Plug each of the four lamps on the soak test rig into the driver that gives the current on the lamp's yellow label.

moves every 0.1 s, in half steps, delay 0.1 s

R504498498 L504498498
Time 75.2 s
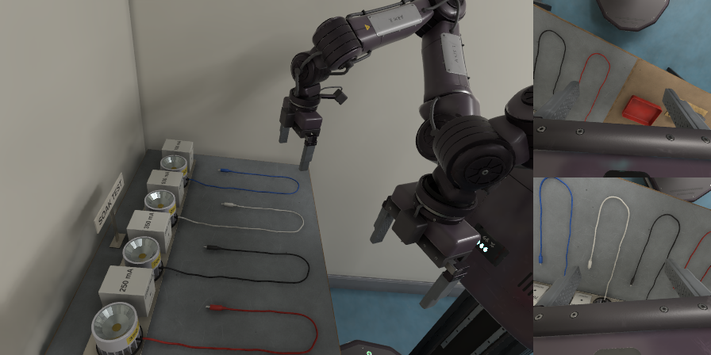C538 R530614420500600500537500407110e597529451 L563600329500600500537500407110e613510270

B504497500
B515490499
R498500501 B528482498
B537476497
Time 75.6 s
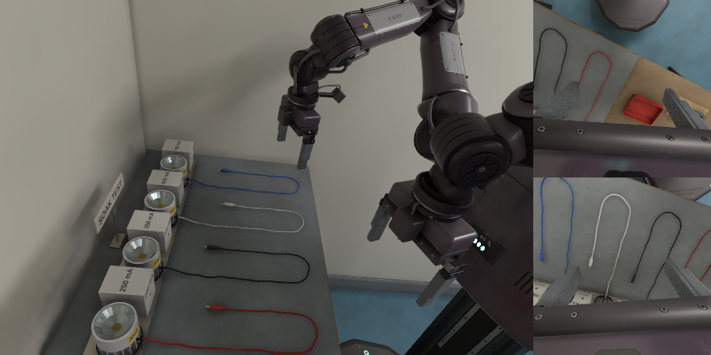C538 R525613422500600500536500407110e590529452 L558600331499600500536500407110e606510271

B541474497
L494502501 B538475497
B529481498
B514491499
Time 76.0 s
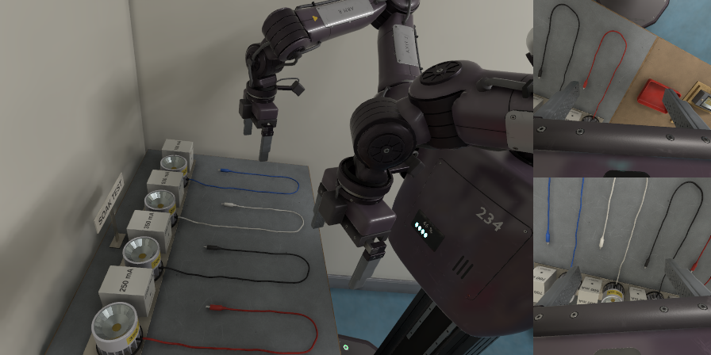C538 R502615427501600500536499407110e572529456 L535601336501600500536499407110e586510275

hold
hold
hold
hold
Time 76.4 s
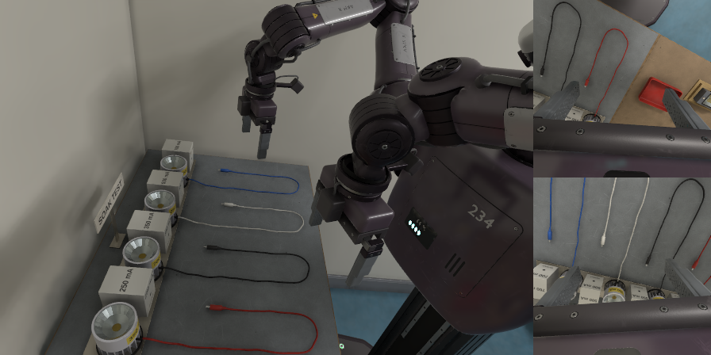C538 R506613427500600500536500407110e573529457 L539600335499600500536500407110e586510275

hold
hold
hold
hold
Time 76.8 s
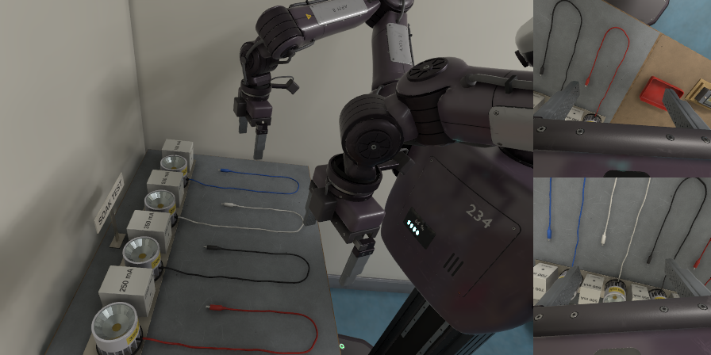C538 R503614427501600500536499407110e571529456 L536601336501600500536500407110e585510276

hold
hold
R500496500 L500496500
R500488500e496488500 L500488500e497488504
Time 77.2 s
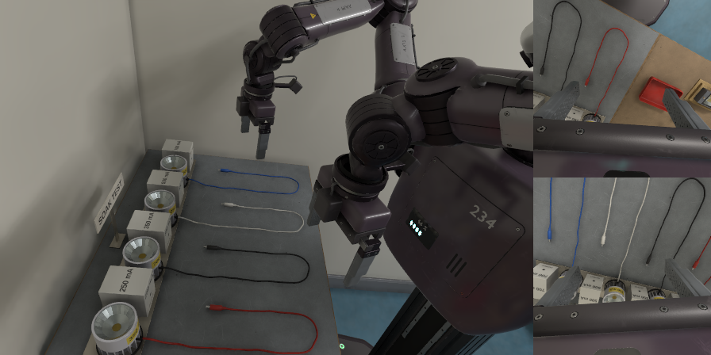C538 R504613427500600500536500407110e572529456 L537600336500600500536500407110e586510275

R502474499e496474500 L502476499e497474502
R503462498e496462500 L503464498e497464502
R505454497e497458499 L505454497e499460503
R503444498e499454498 L503444498e504456503
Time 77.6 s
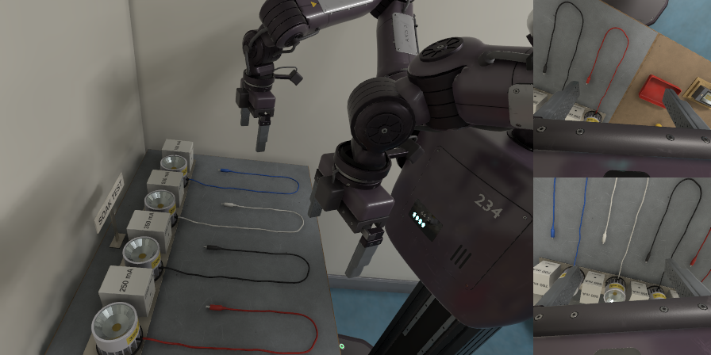C538 R504606427500600500536500407110e572522456 L537592336500600500536500407110e586502275

R502450499e497456499 L503450498e502458503
R502458499e497458499 L503458501e497460504
R503460498e496460500 L502460499e497460504
R504458500e497460499 L502458499e497460504
